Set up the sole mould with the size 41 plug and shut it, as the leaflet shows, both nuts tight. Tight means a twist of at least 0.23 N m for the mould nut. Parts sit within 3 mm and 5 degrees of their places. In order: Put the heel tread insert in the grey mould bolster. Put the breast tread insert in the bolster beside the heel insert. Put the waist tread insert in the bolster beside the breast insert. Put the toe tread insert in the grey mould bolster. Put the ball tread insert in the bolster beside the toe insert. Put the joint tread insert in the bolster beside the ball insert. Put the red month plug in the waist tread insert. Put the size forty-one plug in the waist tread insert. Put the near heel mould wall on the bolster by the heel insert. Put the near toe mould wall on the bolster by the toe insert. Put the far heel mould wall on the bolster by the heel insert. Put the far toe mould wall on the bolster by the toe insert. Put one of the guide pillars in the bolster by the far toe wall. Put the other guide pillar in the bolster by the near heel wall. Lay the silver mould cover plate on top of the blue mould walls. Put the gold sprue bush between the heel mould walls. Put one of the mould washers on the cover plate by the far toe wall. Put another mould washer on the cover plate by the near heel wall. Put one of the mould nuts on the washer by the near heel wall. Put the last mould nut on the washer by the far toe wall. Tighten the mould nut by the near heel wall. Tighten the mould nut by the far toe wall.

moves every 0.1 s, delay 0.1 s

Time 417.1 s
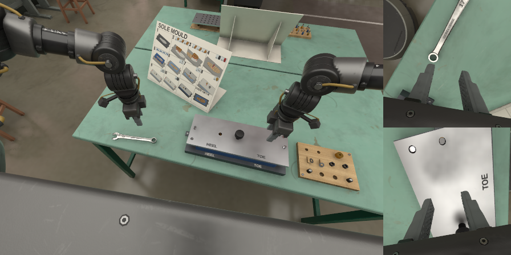C558 R582649333497600501476500403042e628551302 L448644347500600500485500599038e397546334 E509559

R559505492e532498469
R560505491e530498469
R561505491500500499500
R559505491
R560507491
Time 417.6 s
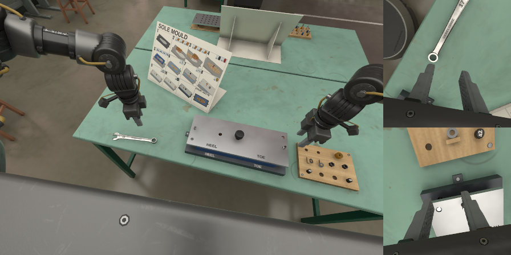C558 R612652330498600501476500403042e643551286 L448645347500600500485500599038e397546334 E509559

R559509491500500499500
R559512491
R558513492
R557516492500500499500e507506488
R552517492e504506495
